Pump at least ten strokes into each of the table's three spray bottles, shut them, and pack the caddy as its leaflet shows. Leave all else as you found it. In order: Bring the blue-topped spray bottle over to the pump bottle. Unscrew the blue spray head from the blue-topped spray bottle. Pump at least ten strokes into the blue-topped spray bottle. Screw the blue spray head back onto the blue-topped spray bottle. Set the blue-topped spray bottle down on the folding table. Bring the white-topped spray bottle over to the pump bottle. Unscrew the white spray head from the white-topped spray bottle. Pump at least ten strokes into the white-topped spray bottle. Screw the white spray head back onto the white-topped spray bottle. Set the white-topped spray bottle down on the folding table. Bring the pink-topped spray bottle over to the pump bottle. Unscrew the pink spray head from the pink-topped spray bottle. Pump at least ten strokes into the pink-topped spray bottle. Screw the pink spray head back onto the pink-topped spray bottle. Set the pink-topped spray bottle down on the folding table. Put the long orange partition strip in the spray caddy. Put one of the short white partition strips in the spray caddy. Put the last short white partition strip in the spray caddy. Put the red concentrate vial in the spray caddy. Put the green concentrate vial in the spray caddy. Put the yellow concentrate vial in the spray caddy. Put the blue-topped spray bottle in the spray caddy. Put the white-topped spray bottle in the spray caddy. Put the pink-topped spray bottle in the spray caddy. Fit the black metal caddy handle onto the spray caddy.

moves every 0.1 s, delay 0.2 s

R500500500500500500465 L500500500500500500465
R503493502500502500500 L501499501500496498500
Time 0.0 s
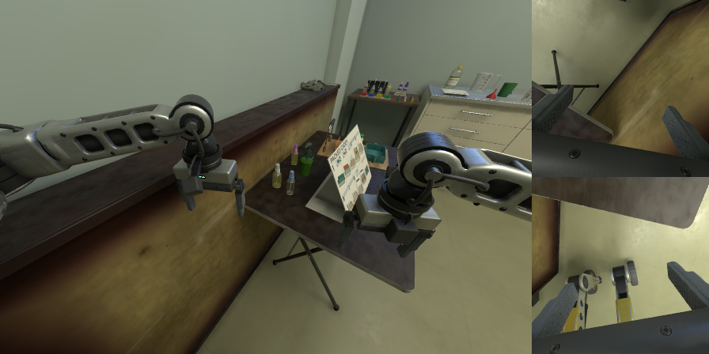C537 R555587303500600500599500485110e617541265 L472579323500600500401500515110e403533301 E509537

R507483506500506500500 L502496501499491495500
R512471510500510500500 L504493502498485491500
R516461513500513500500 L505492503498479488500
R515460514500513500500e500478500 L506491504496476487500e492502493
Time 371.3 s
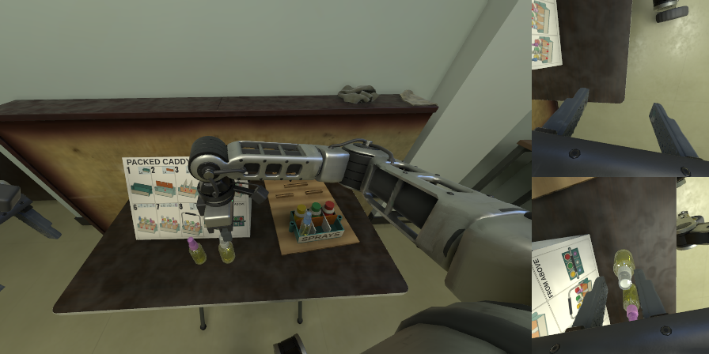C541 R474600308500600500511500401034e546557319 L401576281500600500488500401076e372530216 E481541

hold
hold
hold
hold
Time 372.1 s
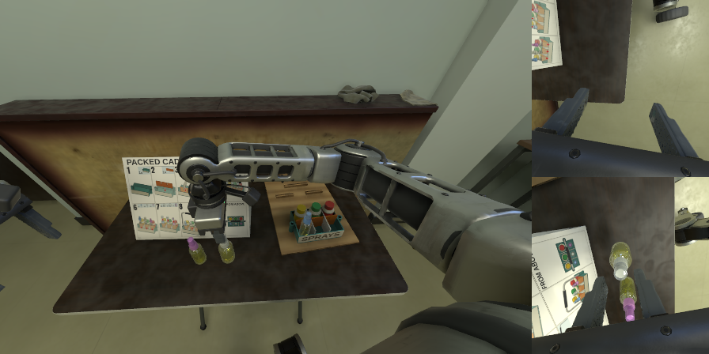C541 R472600308500600500511500401034e542557318 L401576281500600500488500401076e371530216 E481541

R499522500
R499520500
R500520499
R500518500
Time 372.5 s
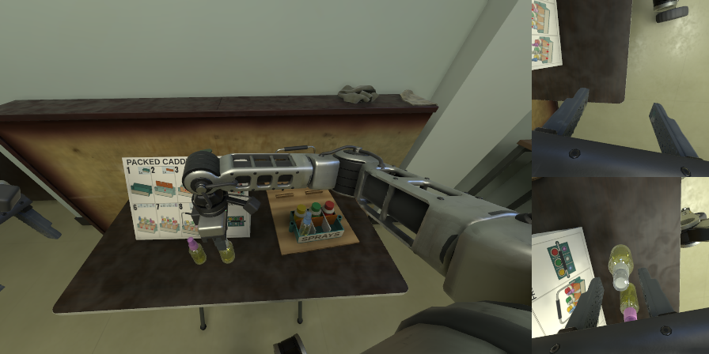C541 R472608308500600500511500401044e543559317 L401576281500600500488500401076e371530216 E481541

R500511500
R500503500
hold
hold
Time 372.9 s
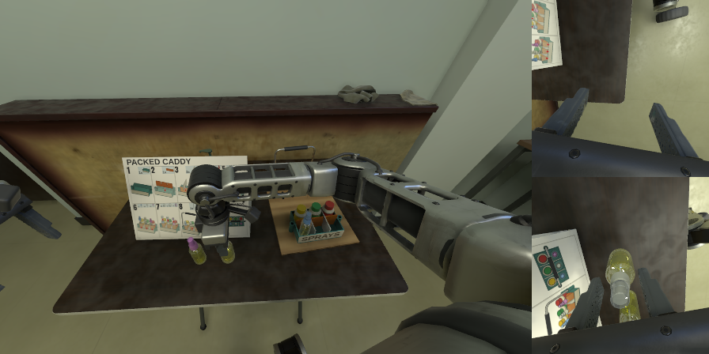C541 R472614308500600500511500401044e543563316 L401576281500600500488500401076e371530216 E481541

hold
hold
hold
hold
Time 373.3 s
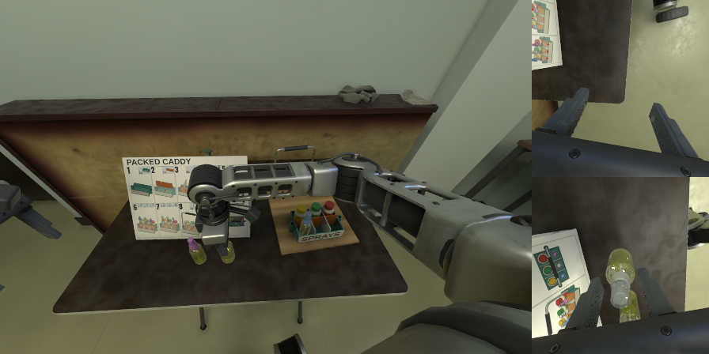C541 R472614308500600500511500401044e543563316 L401576281500600500488500401076e371530216 E481541

hold
R500499500500500500460
R500499500499500500460
R500500500500500500477
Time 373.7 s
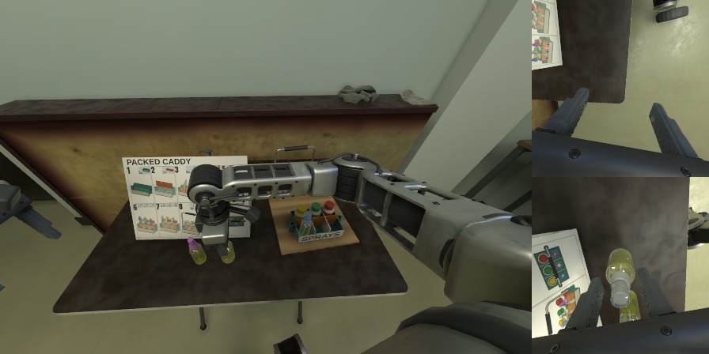C541 R472614308500600500511500401038e543563316 L401576281500600500488500401076e371530216 E481541

hold
hold
hold
hold
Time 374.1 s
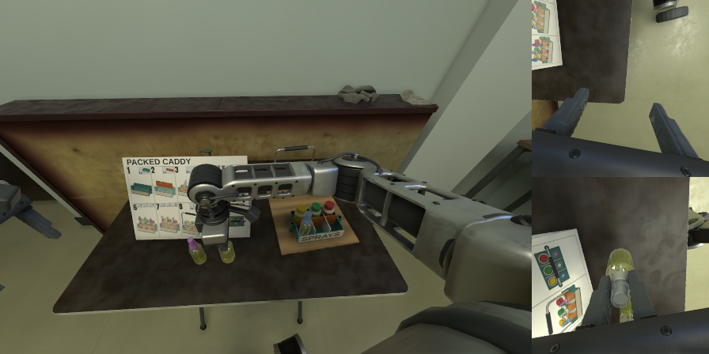C541 R472614308500600500511500401021e543562316 L401576281500600500488500401076e371530216 E481541

hold
hold
hold
hold
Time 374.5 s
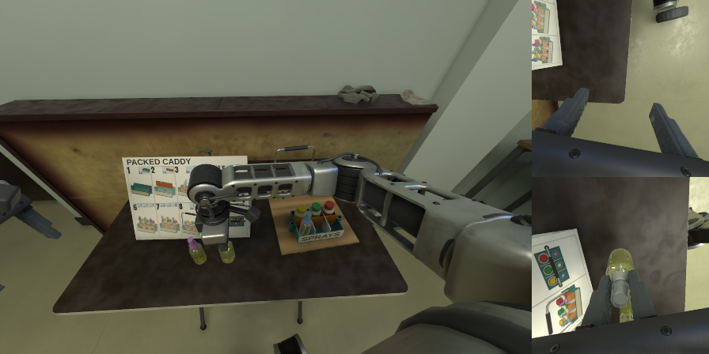C541 R472614308500600500511500401021e543562316 L401576281500600500488500401076e371530216 E481541

R500488500
R500474501
R505462502
R510454503e506469510
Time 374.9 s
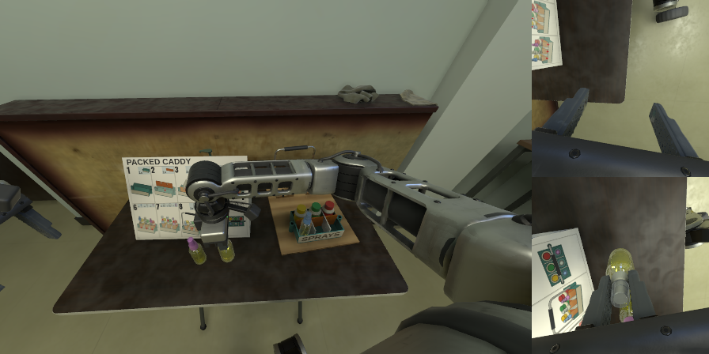C541 R472610308500600500512500401021e543562316 L401576281500600500488500401076e371530216 E481541

R513451504e510458512
R515452504e514456510
R519454505e517458506
R524457507e524458504
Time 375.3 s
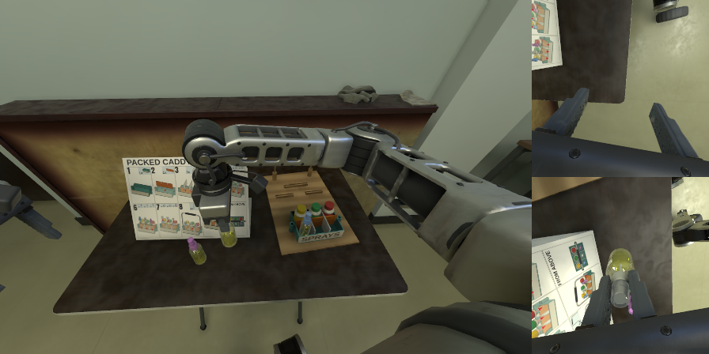C541 R476590309500600501512501401021e546549321 L401576281500600500488500401076e371530216 E481541

R534468509e533467499
R542479511e543484496
R547489513e547495492
R549498513e549499488
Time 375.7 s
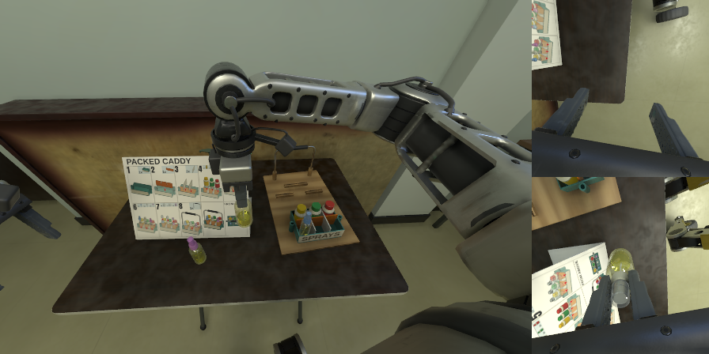C541 R490567313500600501512501401021e558524322 L402569281500600500488500401076e373523216 E481541

R549501513
R549499514
R550500513
R550500513
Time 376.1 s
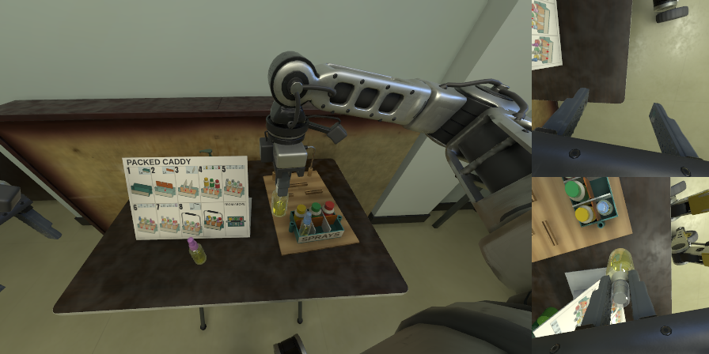C541 R510572318499600500512500401021e579531317 L401576281500600500488500401076e372530216 E481541

R549503514
R546507513
R535513509
R522517506500500499500
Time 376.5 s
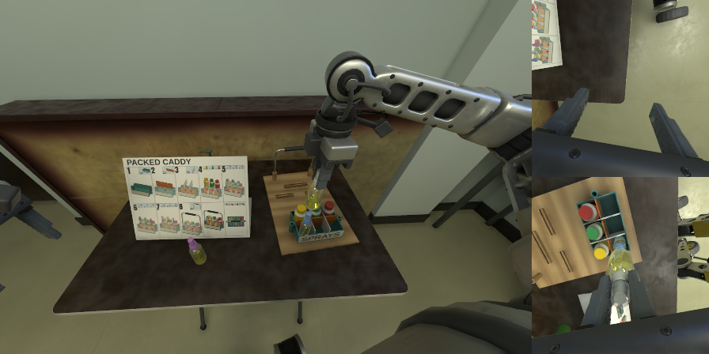C541 R532573324499600500512500401021e598533305 L401576281500600500488500401076e371530216 E481541

R510512503
hold
hold
hold
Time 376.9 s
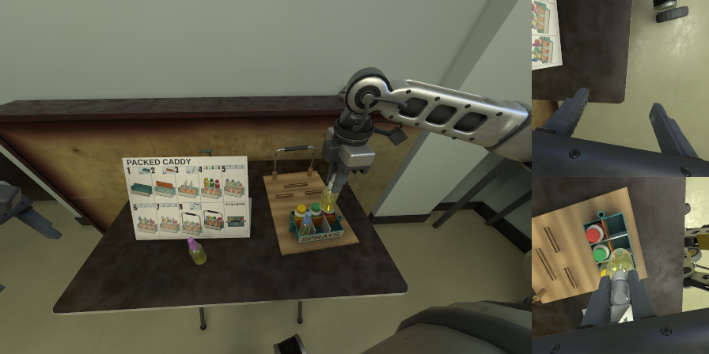C541 R541579327500600500512500401021e606535298 L401576281500600500488500401076e371530216 E481541

hold
hold
hold
hold
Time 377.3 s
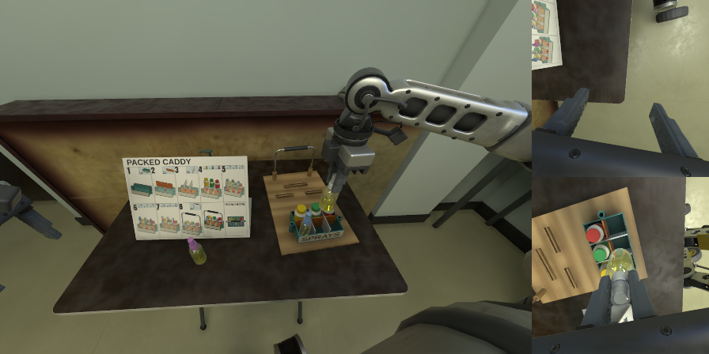C541 R540578327500600500512500401021e606535298 L401576281500600500488500401076e371530216 E481541

R500509500
R500519500
R501528500
R501534499
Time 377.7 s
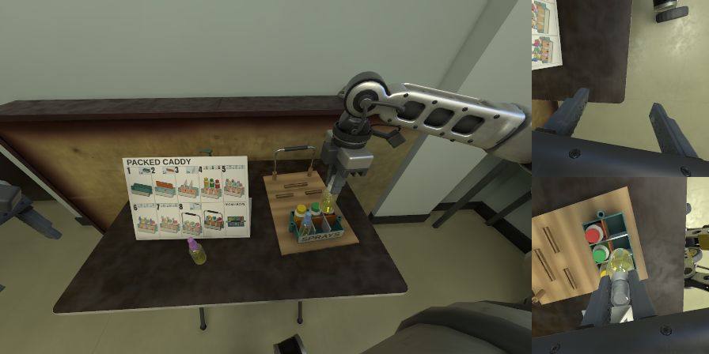C541 R540581327500600500512500401021e606535298 L401576281500600500488500401076e371530216 E481541

R501534499
R501530500
R500526500
R500524500
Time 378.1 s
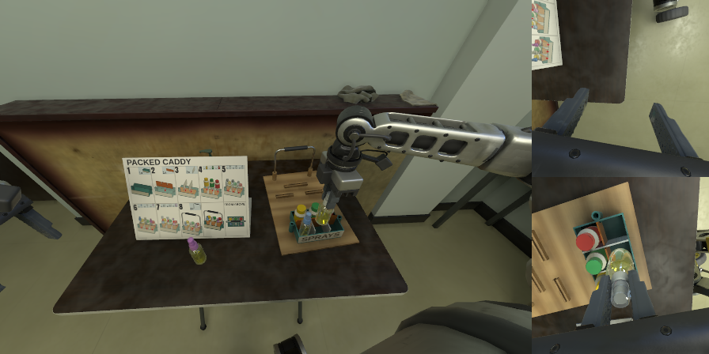C541 R541595326500600500512500401021e606539297 L401576281500600500488500401076e371530216 E481541

R500523500e499502501
R500522500
R500518500
R500513499
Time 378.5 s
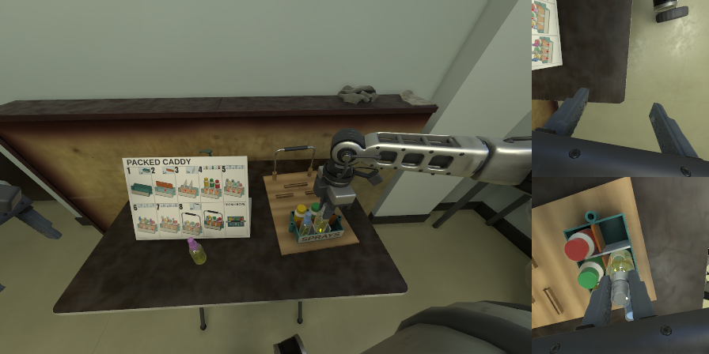C541 R541606326500600500512500401021e606541297 L401576281500600500488500401076e371530216 E481541

R500507500
hold
hold
hold
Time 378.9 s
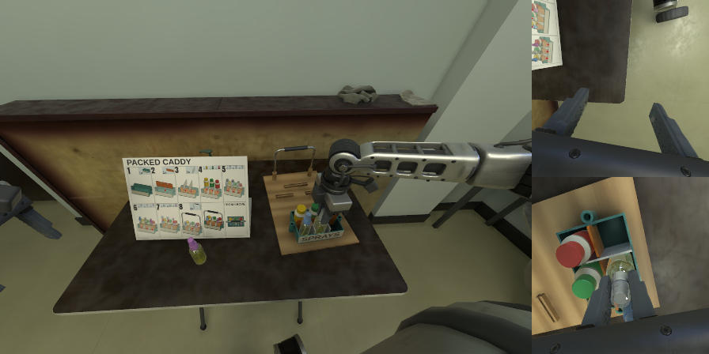C541 R541611326500600500512500401021e606543298 L401576281500600500488500401076e371530216 E481541

hold
hold
R500500500500500500513
hold
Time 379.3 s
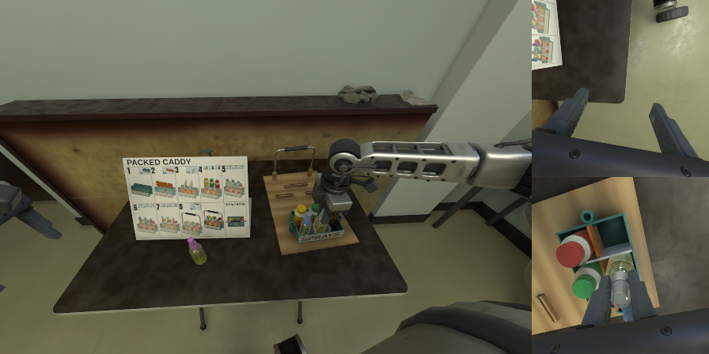C541 R541611326500600500512500401021e606543298 L401576281500600500488500401076e371530216 E481541

hold
hold
hold
hold
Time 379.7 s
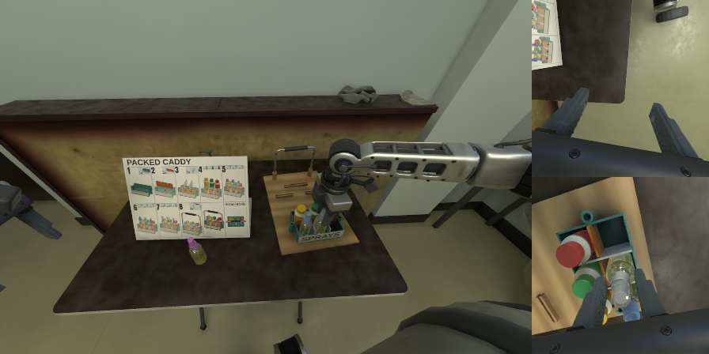C541 R541611326500600500512500401034e606543298 L401576281500600500488500401076e371530216 E481541

hold
hold
hold
hold
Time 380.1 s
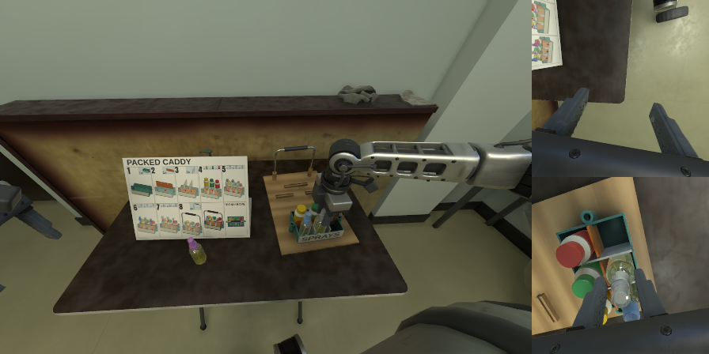C541 R541611326500600500512500401034e606543298 L401576281500600500488500401076e371530216 E481541

hold
hold
hold
R500488500
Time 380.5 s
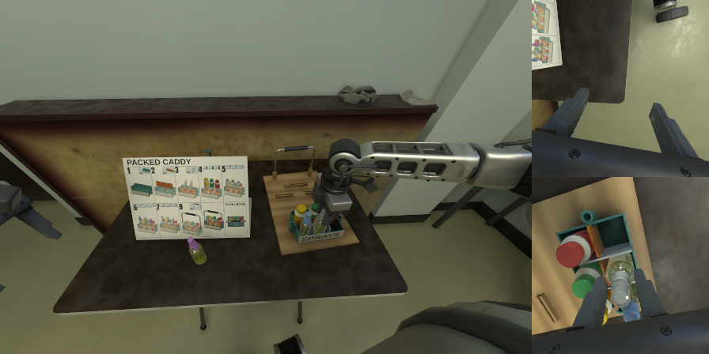C541 R541611326500600500512500401034e606543298 L401576281500600500488500401076e371530216 E481541

R498476499
R487472497500501500500
R475475494
R462484492500501500500
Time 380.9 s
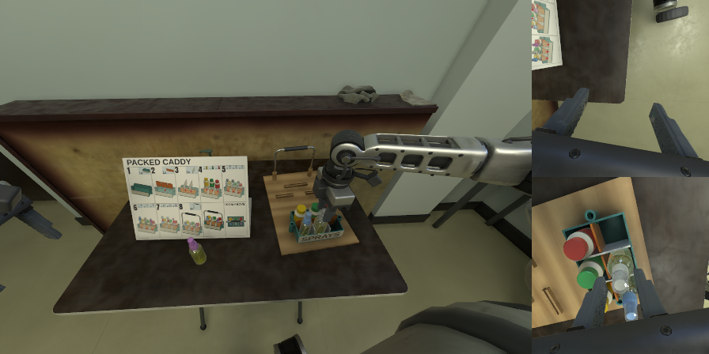C541 R540604326500600500511500401034e606541297 L401576281500600500488500401076e371530216 E481541

R454495490500502500500
R451501489
R451502489500501500500
R451501489500502500500e456505523
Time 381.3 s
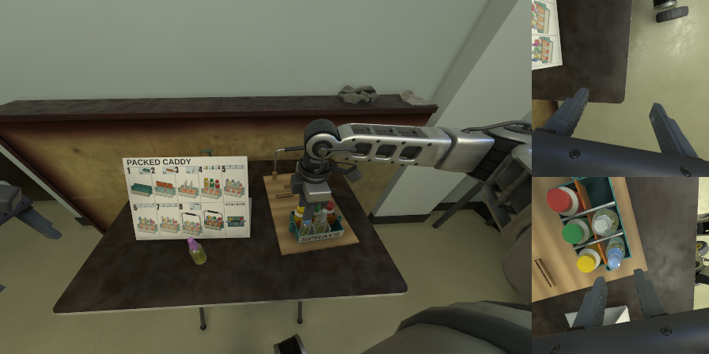C541 R522599322500600500509500400034e595542307 L401576281500600500488500401076e371530216 E481541

R451501489e453502520
R450501489500501500500
R451501489500501501500
R451501488500502501500
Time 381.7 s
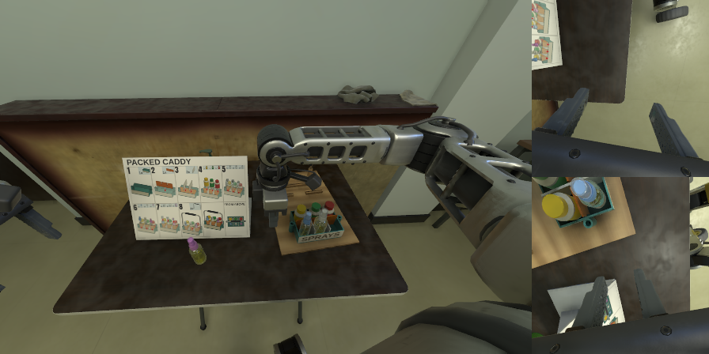C541 R501599317501600500507500400034e575545317 L401576281500600500488500401076e371530216 E481541

R451501488
R451500489500501501500
R451500489500502501500
R451501489
